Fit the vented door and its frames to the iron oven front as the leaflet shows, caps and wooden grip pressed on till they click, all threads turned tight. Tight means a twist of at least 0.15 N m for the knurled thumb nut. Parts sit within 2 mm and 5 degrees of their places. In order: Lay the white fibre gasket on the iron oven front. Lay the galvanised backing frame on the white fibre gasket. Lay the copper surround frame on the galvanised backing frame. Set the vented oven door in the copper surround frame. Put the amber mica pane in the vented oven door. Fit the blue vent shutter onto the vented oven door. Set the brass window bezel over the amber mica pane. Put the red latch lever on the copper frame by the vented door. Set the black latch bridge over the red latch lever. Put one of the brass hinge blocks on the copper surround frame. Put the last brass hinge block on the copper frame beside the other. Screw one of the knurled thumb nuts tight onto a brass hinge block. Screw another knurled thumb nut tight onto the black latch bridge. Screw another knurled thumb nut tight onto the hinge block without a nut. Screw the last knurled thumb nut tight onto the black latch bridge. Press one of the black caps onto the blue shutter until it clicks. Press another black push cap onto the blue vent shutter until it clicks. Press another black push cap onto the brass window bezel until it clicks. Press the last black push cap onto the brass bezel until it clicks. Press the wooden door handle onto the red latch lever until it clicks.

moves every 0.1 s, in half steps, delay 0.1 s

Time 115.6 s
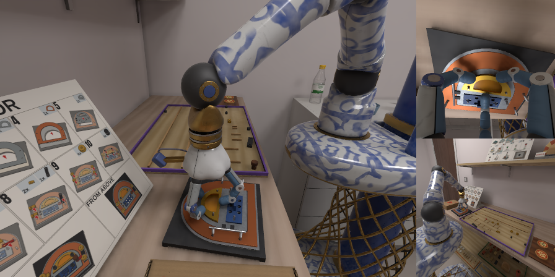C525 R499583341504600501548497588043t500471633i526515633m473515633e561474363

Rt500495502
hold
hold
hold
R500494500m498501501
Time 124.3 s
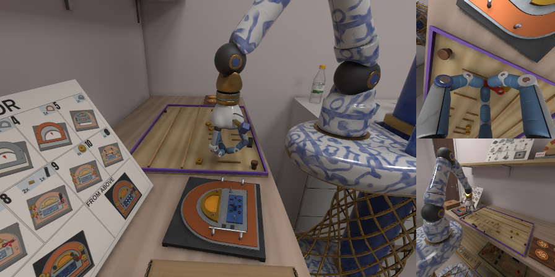C525 R511576384501600502400501498009t500488631i511506632m489506632e564452399

R509500452500410498500
R505500451501410496500
R503500451501410496500
R503500449502412498500
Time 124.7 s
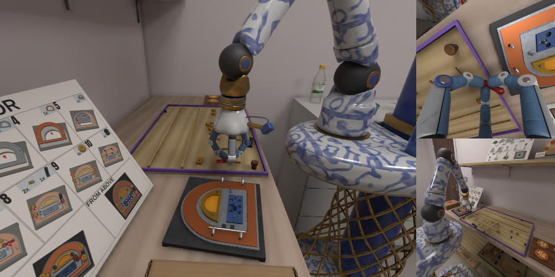C525 R513577374501600503422503438009t500488631i511506632m489506632e562454399

R503498449500414498500
R501500453500424498500
R501504462500436498500
R500514474500456498500
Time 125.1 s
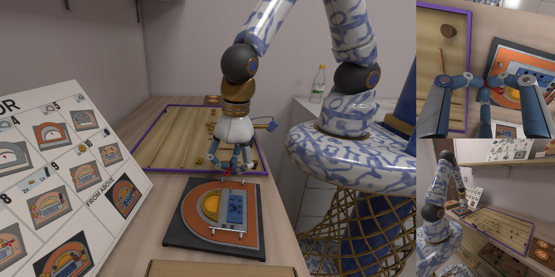C525 R513577364501600503469503405009t500488631i511506632m489505632e559456397

R500520484500474498500
R499514492
R500504498
R500500500500500500500
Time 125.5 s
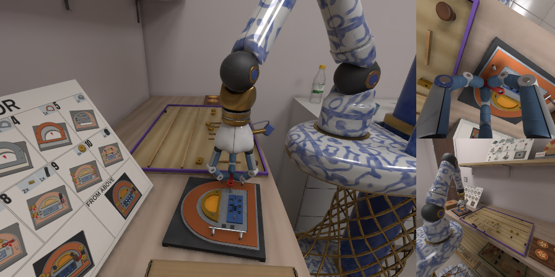C525 R513580361502600503486503401009t500488631i511506632m489505632e557458397

hold
R500500500
R504504501500502502500
R505508503
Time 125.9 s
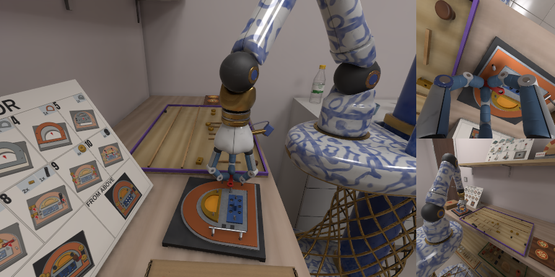C525 R513580361502600503486503401009t500488631i511506632m489505632e557458396

R505508505
R501506504
hold
R498502498
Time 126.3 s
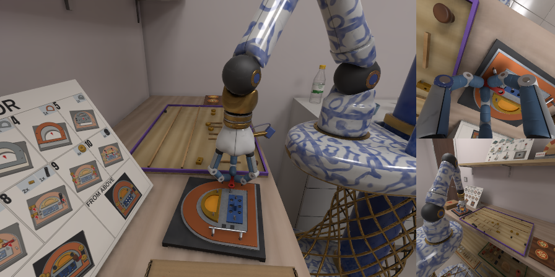C525 R514581362501600503485503401009t500488631i511506632m489505632e557458396

R498502498
R500502498
R502502498
R502502498
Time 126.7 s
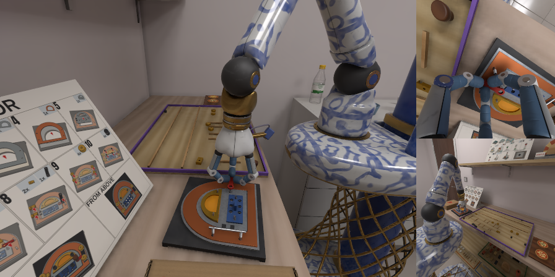C525 R514582361501600503485503401009t500488631i511506632m489505632e556458396

R502502500
hold
R502502502
R502502502
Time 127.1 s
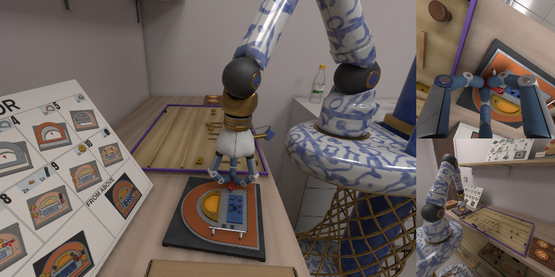C525 R514582361501600503485503401009t500488631i511506632m489505632e556458396

R501502504
hold
R498502500
R500504498
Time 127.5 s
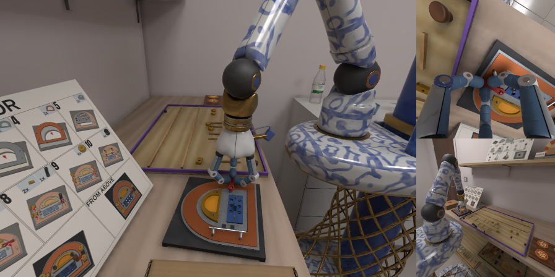C525 R514583362501600503485503401009t500488631i511506632m489506632e556459396

R500504498
R500504500
R500504500
R500504500
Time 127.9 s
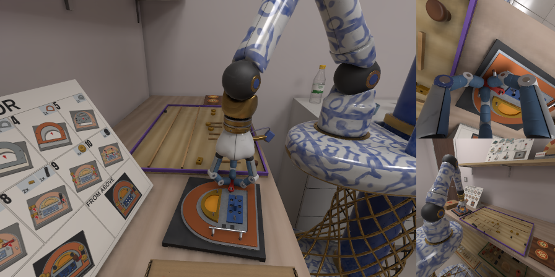C525 R514584362501600503485503401009t500488631i511506632m489505632e555459395

hold
R500502500
R500502500
hold
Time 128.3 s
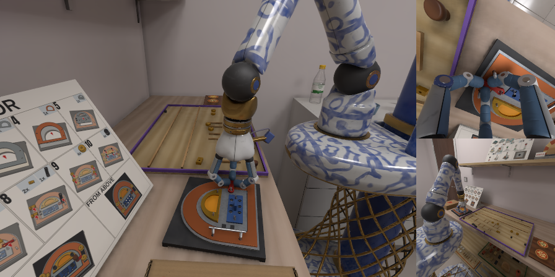C525 R514585362501600503485503401009t500488631i511506632m489505632e555459395

hold
R500500500
R498500500498498500500
hold
R500500502500498500500
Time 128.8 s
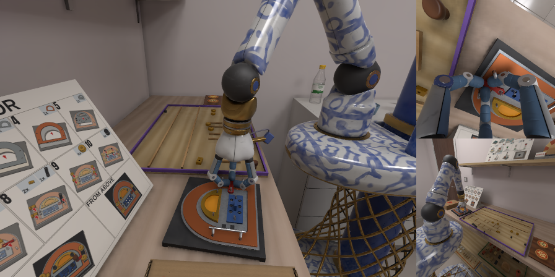C525 R514585361501600502486503401009t500488631i511506632m489506632e555459395

hold
R500500500
hold
Rt500499500i500501499m501500499
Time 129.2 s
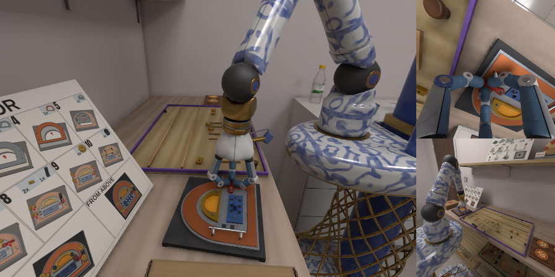C525 R514585362501600503486503401009t500488631i511506632m489505632e555459395

Rt500497501i501502500m499502500
Rt500496501i502502501m497503501
Ri502502501
Rm497502501
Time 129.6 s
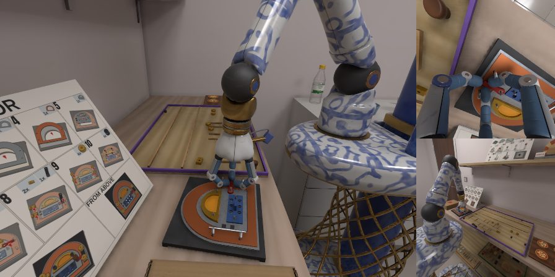C525 R514585362501600503486503401014t500484632i513507632m487507632e555459395

Ri502502501
Ri502501501m498501500
R500498500i502501501
R500492500
R500484500
